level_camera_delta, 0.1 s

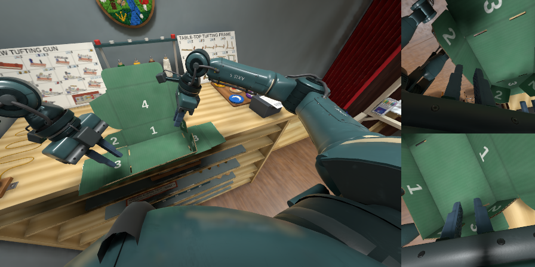R -86 315 377, -38 92 -7, -20 -1 98, 20. L -239 310 210, 36 93 4, 23 -13 96, 19. Base. Camera 427, 0 71 70, 100 0 0

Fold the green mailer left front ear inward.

R483517486502493489536 L494506463495475489481
